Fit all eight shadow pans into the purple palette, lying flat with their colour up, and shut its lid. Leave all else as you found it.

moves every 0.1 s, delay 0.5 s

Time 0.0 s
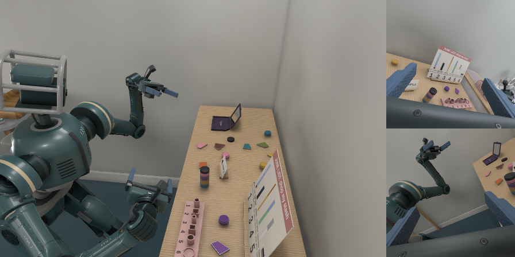C530 R466648433498508600592538499110e406687375 L475620535578507438444463426110e423689583

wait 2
L501499499501501500500
L502496497504502499500
L504494495506503498500e507487505
L505492493509503498500e511482506
L506491492511504498500e510477509
L507489492514504498500e509471512
L508488494516504498500e509466513
L510487497518503498500e507462514
L511487501519502498500e502460515
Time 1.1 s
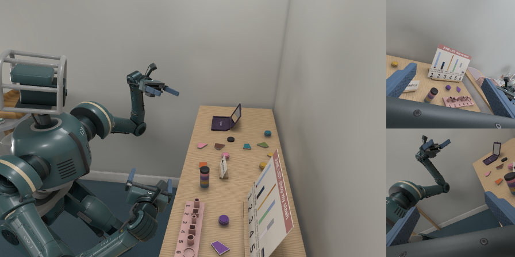C530 R466648433498508600592538499110e406687375 L476618533576510436441468426110e424686585

L511487507520500498500e495456516
L511487515520498499500e487455517
L510486524520496500500e481455517
L508486535519494500500e474457515
L505486547517491501500e468461513
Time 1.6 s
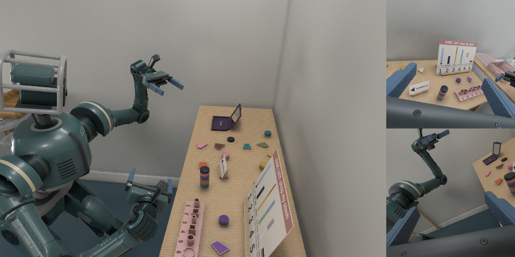C530 R466648433498508600592538499110e406687375 L480612530572526436435492424110e429670591

L501487558515488503500e466467511
L494487569512486503500e455469510
L485489579509485503500e445476509
L474493592506483503500e438485507
L464500595502483504500e440494503
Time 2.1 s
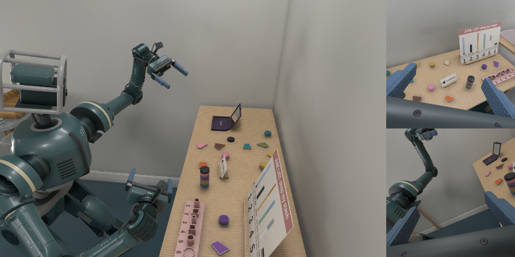C530 R466648433498508600592538499110e406687375 L485605543576545453440520422110e421646599

L457507590499484504500e443501499
L449515587496484504500e446508496
L443523582494485503500e448514493
L441530574492486502500e453518491
L441536564491487501500e457520489
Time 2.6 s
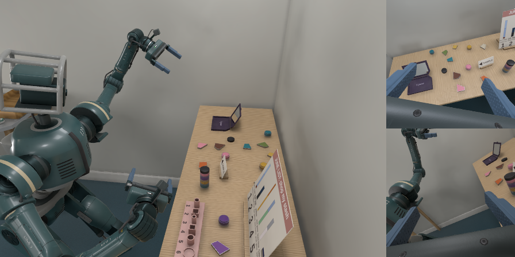C530 R466648433498508600592538499110e406687375 L478600583581555482460531414110e397633604

L444540554490489501500e464523488
L448541543490491500500e470521489
L454540534491492500500e476520489
L461536525492494500500e480518489
L470531518493495500500e485514491
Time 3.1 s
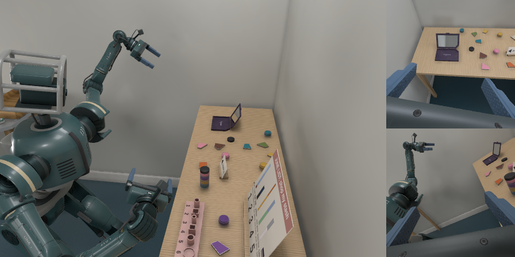C530 R466648433498508600592538499110e406687375 L450611626581558498483520404110e370638602

L479523512495497500500
L488513506497498500500
L495505502
hold
hold
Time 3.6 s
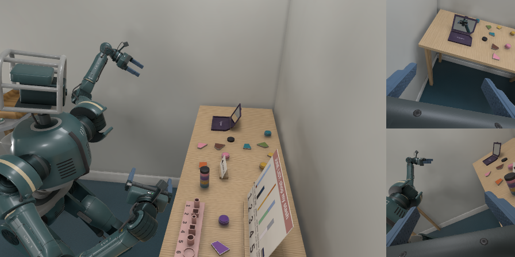C530 R466648433498508600593538499110e406687375 L426631645582557500497504400110e355649596

hold
B502503496
B506508489
B512515479
B517521471
B522526463
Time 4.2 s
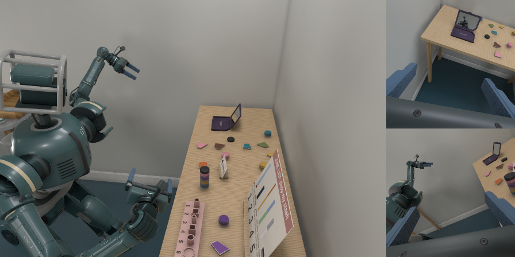C530 R466648433498508600592538499110e406687375 L421636647582557500500500400110e352652594

B525530457
B527533453
B528535451
L500500500 B529535450
B529534451
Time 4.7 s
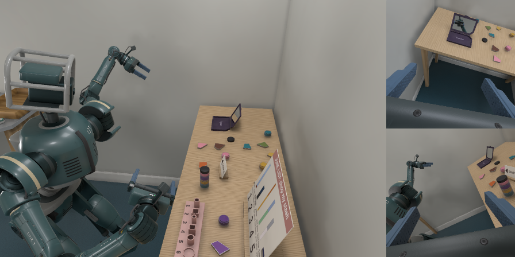C530 R470648431505508600592538493110e406687376 L439636648582557494493500400110e364652599

B527532455
B524529460
B520524465
B516519472
B510513481
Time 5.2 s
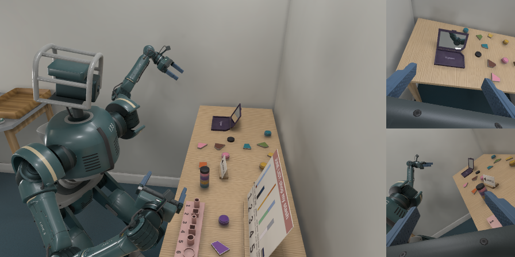C530 R480648425522508597590538477110e407687382 L488636643580557480476500403110e403652608

B505507490
hold
hold
hold
hold
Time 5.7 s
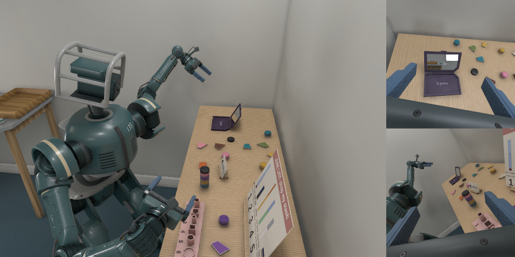C530 R487648419534508594586538466110e409687386 L523636634576557470463500407110e437652610

hold
hold
L503500497500500501500
L509501491499501502500
L517502483498502505500e513497502
L525503474497503507500e521497503
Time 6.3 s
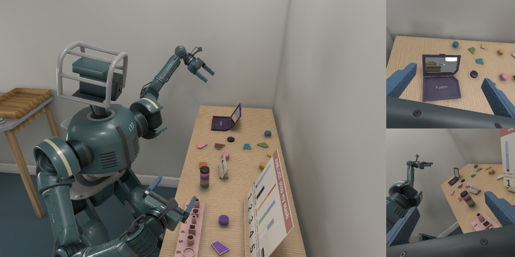C530 R487648418535508593586538465110e410687386 L525636633576557469463500407110e441652610

L532505464496504509500e527496503
L537506454496504512500e532497501
L539507444497504514500e538495500
L540510435498504515500e542494498
L538512427499504516500e546493495
L534513421501503517500e551491491
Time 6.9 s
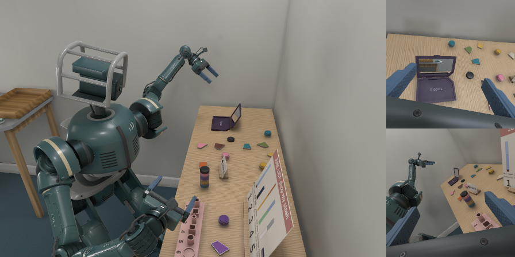C530 R487648418535508593586538465110e410687386 L532637627572561466460495408110e446651611

L529515415502502518500e552491487
L522517412504501517500e553491483
L514519409506501516500e553493479
L505519410508500514500e551493474
L497520414509499512500e548493470
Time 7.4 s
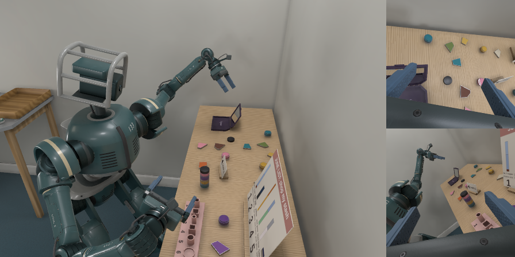C530 R487648418535508593585538465110e410687386 L552642596551575458457480412110e466649610

L490521418510498510500
L485521424510498507500
L480520431509498505500
L476519439508498503500e530495464
L475517447508498501500e526495466
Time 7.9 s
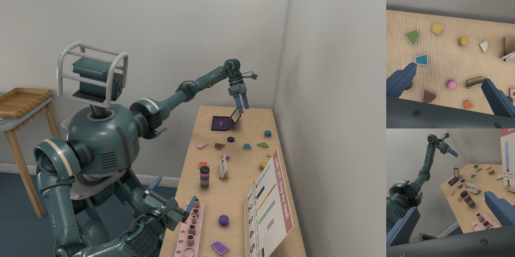C530 R487648418535508593585538465110e410687386 L561651550526590465462476411110e494644600

L476515455507498500500e522495467
L477514463506498500500
L480511472504499499500
L483509479503499499500
L488506485
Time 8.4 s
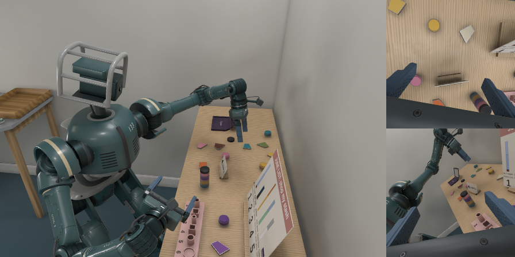C530 R487648418535508593585538465110e410687386 L552662512515597483467489406110e514642581

L494503491501500500500
L498501497
hold
L500500501
hold
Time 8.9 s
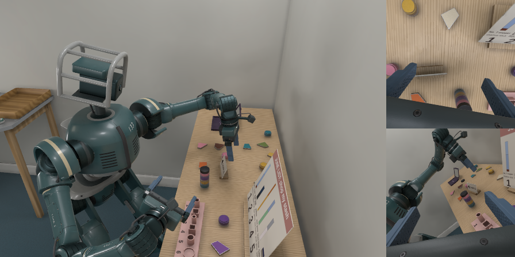C530 R487648418535508593586538465110e410687386 L541668494516598494470499405110e523641567

L500500499500500500491
R497500497499503501500 L498502493500498500500
R492499493498507501500 L496505485500496500483
R485498485496513502500 L493508473500493501500
R478498479495519504500 L491510462500490502491
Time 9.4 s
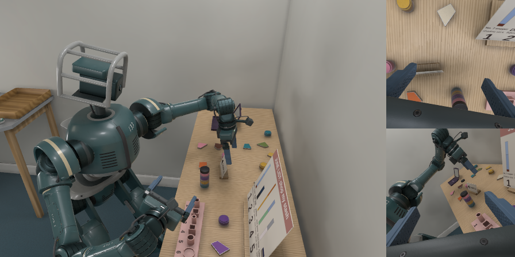C530 R487648418535508593586538465110e410687386 L539669491516599495470500405110e524641565

R471497472493525505500 L488511453500487503500e512497453
R466497468492529506500 L486512447500484503491e509489448
R463496465491531506500 L486512444500483503500e506490445
R462496464491532507500e429481494 L486511443500484503490e502494442
R461496463491532507500e431476499 L485512442499484504500
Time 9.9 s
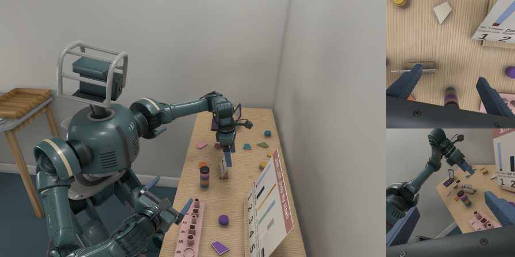C530 R484647415544511589581538455110e403687384 L538671486516599496475500403091e526641559

R460497463491532506500e435476506 L485512443499484503500
R460495463490531506500e444478511 L485512443499483503500
R459496463490531507500e461488513 L486513443499483503500
R458496462491532507500 L487515443498484503500
R456496461491532506500 L487517445498484503500
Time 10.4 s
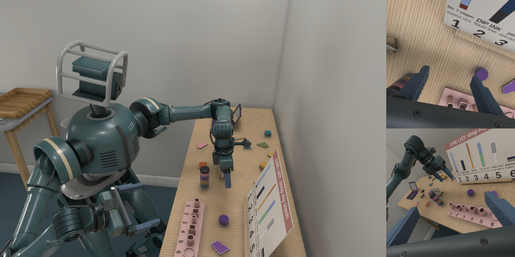C530 R466645398580529552542535416110e369682378 L531677458511599501502500400065e530637531

R455495461491532506500 L487519450498484503500
R455495461492532507500 L489521457498485503500
R459496466493529506500 L493521469498488502500
R465497472494524505500 L496521480498491501500
R475498480496517504500 L499516489499495500500
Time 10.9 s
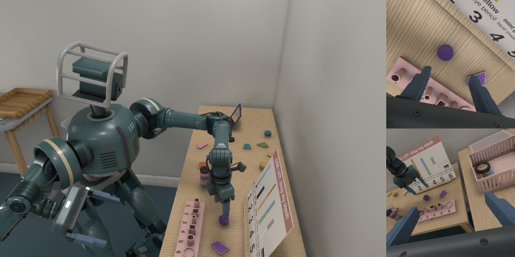C530 R445643379590543495485521403110e344674383 L523684429505600502532501405064e523639502

R484499487498510503500 L500510495499498500500
R492500494499505501500 L500505499
hold
hold
hold
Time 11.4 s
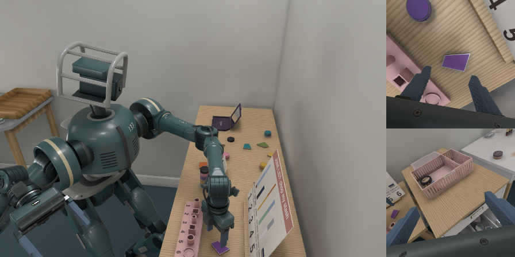C530 R423640362570547446437503422110e340674386 L518694409500600501554500416064e512644484

L504508502500504500500
L507516503500508501500
L508519504500510501500
L507516503500509500500
L504511502
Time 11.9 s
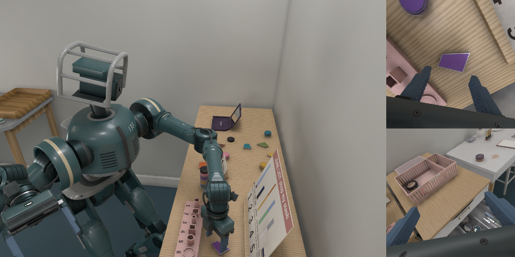C530 R419640359563547438430500428110e339674386 L518697408500600500555500417064e512645483

L502507501500502500500
L500504500
hold
hold
L500499500500500500482
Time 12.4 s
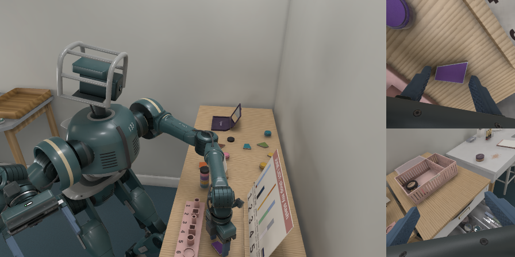C530 R419640359563547438430500428110e339674386 L521704409500600500544500410064e512649484

hold
hold
hold
hold
L500496500
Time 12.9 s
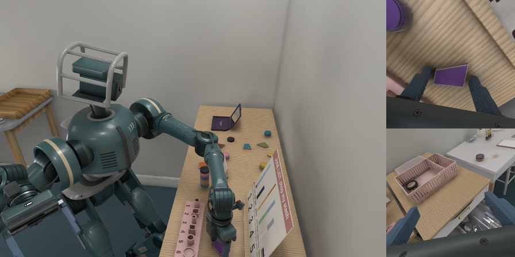C530 R419640359563547438430500428110e339674386 L521706409499600500543500410064e512650484

L500492500
L500486500
L500483500
L500487500
hold
hold
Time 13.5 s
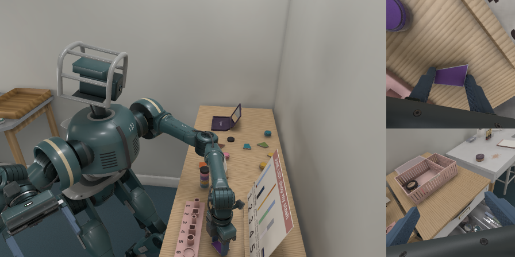C530 R419640359563547438430500428110e339674386 L521705409499600500543500410050e512649484

L500500500
L500498501
L501493503
L502486507500502500500
L504481519500504500500
L506478532500506500500
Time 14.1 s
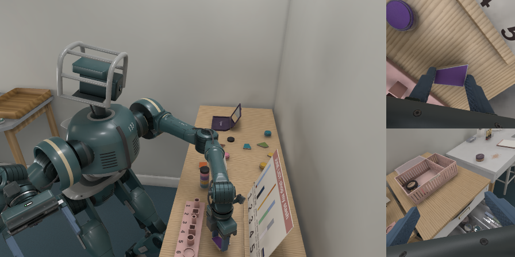C530 R419640359563547438430500428110e339674386 L521699409499600500543500410050e513646484

L510479546500508500500
L512481555501510500500
L512485561501512500500
L512488562501514500500
L512490562501517500500
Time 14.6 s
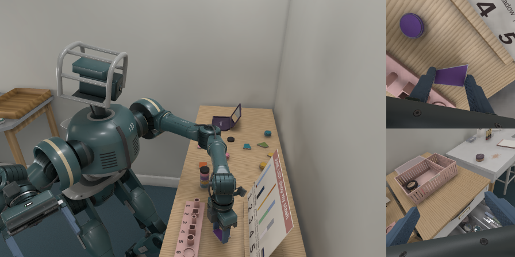C530 R419640359563547439430500428110e339674386 L522693415500600500539500408050e516644488

L512491563501518500500
L511492563501519500500
L511494563501519501500
L511495563501520501500
L510496563500520500500
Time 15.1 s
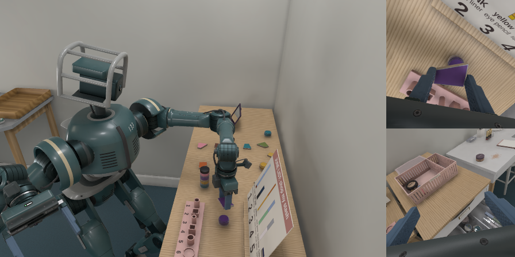C530 R419640359563547439430500428110e339674386 L528685444500600500520500402050e528641515

L509497563500520500500
L508497563501519500500
L508498564501519500500
L507498563501519500500
L506499563501519500500
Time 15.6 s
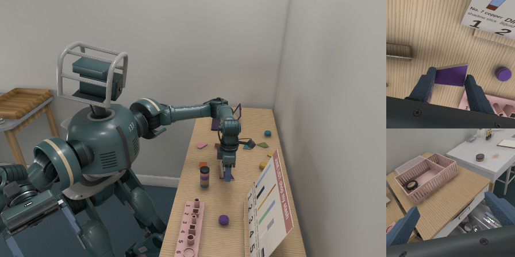C530 R419640359563547439430500428110e339674386 L534681477500600500485500401050e529642547

L506499563501520500500
L505500563501520500500
L504501563501520500500
L503501563500519500500
L503501563500519500500e459503528
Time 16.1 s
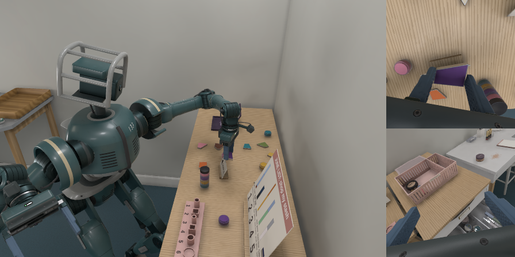C530 R419640359563547439430500428110e339674386 L538680510500600500452500412050e518644577

L502502563501520500500e461505523
L501503563501520500500
L500503563501520501500e462496516
L500504563500520501500e465486512
L500505563500520500500
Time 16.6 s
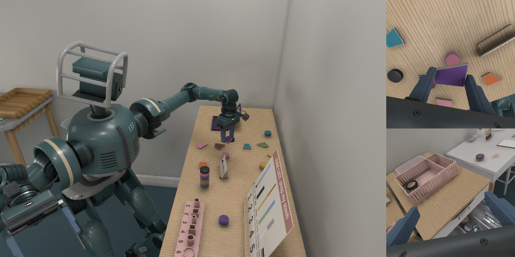C530 R419640359563547439430500428110e339674386 L541680543500600499425500434050e497644598

L499505563501519500500
L498507563501520500500
L498508562501520500500
L498509562500519500500e489501502
L497511562500518500500e492502501
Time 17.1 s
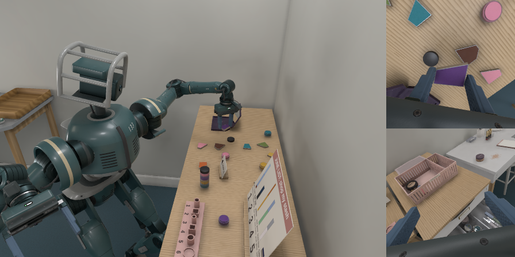C530 R419640359563547438430500428110e339674386 L541682576499600499407499464050e477642608

L497513561500516500500e499505501
L497515560501514500500
L498518553501512500500
L498520544501510500500
L499520531501507500500
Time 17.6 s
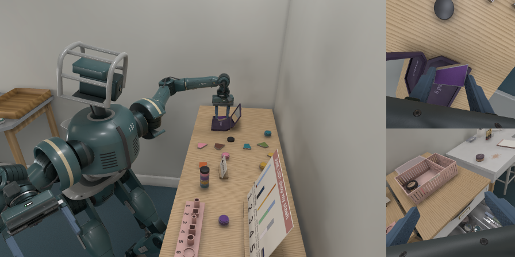C530 R419640359563547439430500428110e339674386 L540686609499600499400499497050e466640610

L500519521500505500500
L501515511500503499500
L501510504
L500505501
hold
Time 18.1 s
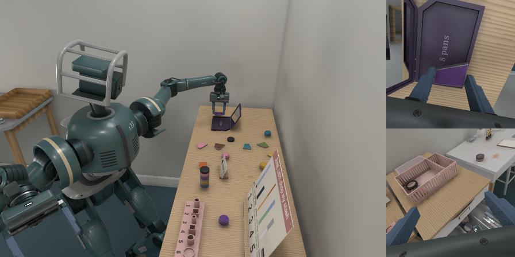C530 R419640359563547439430500428110e339674387 L538694637499600500402499518050e468642610

hold
hold
L500500500500501501500
L500502500
L500504500
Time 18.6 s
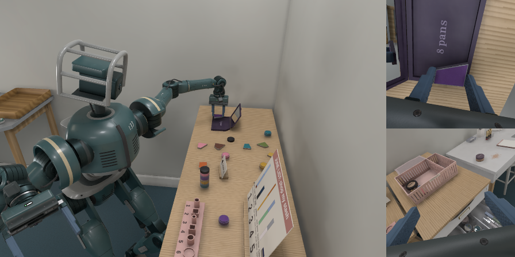C530 R419640359563547439430500428110e339674387 L538700641500600500402500522050e470644610

L500505500
L500505500
L500504500
L500503500
L500503500
L499502501
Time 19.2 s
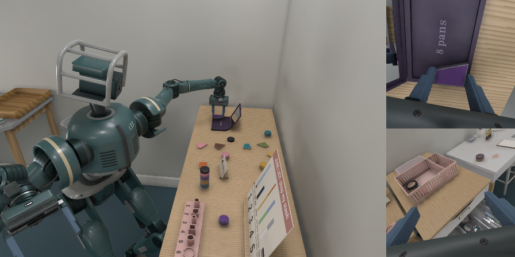C530 R419640359563547438430500428110e339674387 L538701641499600500403499523050e471644609

L499500502
hold
hold
hold
L500500500500500500510
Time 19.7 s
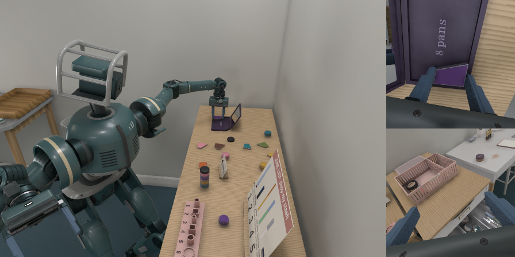C530 R419640359563547438430500428110e339674387 L538703641499600500403499523050e471644609

L500500500500500500506
hold
hold
L500498500
L500494500
L499489500
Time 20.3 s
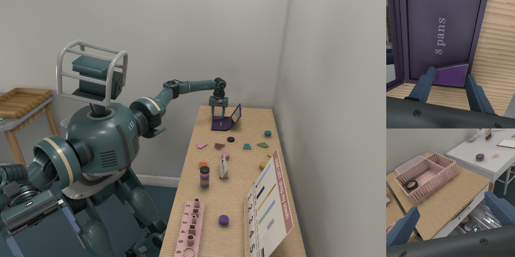C530 R419640359563547438430500428110e339674387 L538703642499600500403499523055e471644609

L499483500
L500484500
hold
L500499500
hold
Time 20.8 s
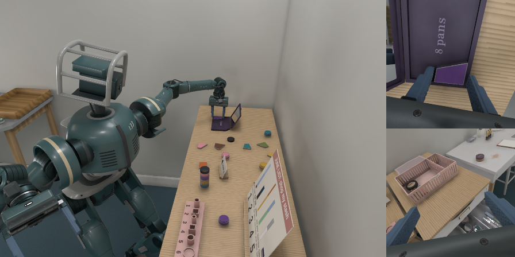C530 R419640359563547438430500428110e339674387 L538702642499600500403499523056e471644609

hold
hold
L500495494500498500500
L500491486500496500503
L501489474500493500500
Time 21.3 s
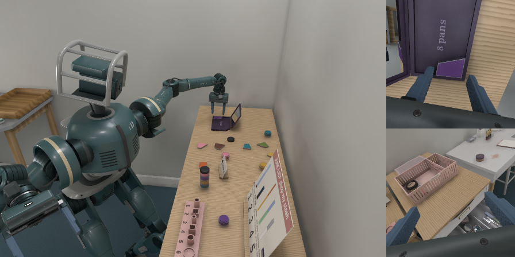C530 R419640359563547438430500428110e339674387 L538697642499600500403499523056e471642609

L501491462500489500500e489501503
L502492450500484500500
L503493442500480499504
L503494438499476500500
L503495437499474500500e501502500
L505497437499473500500
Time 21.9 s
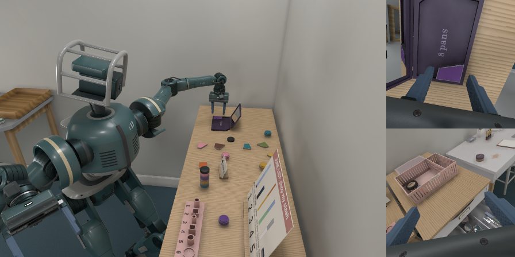C530 R419640359563547438430500428110e339674387 L538694636499600500401499517056e468641610

L507498438499473500500
L508498438499472500500
L508498437500472500500
L510499438500472500500e532502491
L512499439499473499500e536504488
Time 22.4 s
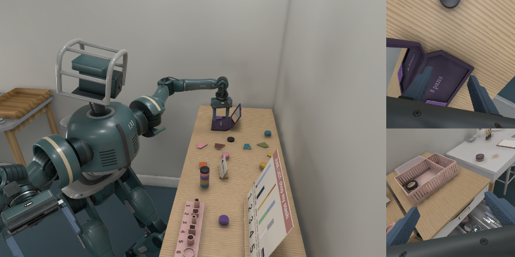C530 R419640359563547438430500428110e339674387 L539691607499600500402499480060e465641611

L513500440499473499500e539504485
L514500440499472500500e543502480
L516501440500472500500e546504476
L518501440500472500500
L520501441500472500500
